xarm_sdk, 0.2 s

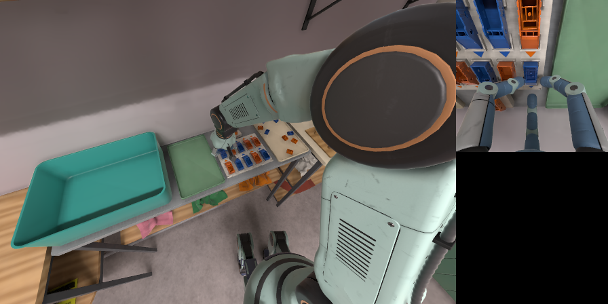R 440 211 49, 24 9 -97, 17 98 13, 32, tips 0 -24 147, 21 12 147, -20 12 146. Camera 50 206 592, 56 -3 -83, -6 -100 0
arm.set_servo_cartesian([439.7, 211.4, 49.5, 172.4, 12.7, 168.6])
arm.set_gripper_position(189)
arm.move_thumb(0.0, -23.5, 146.7)
arm.move_index(21.0, 12.4, 146.6)
arm.move_middle(-20.1, 12.0, 146.4)

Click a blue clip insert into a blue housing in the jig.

arm.set_servo_cartesian([438.7, 209.4, 43.5, 172.3, 13.2, 168.1])
arm.set_gripper_position(184)
arm.move_thumb(0.0, -23.2, 146.5)
arm.move_index(20.0, 11.4, 146.6)
arm.move_middle(-19.5, 11.5, 146.4)
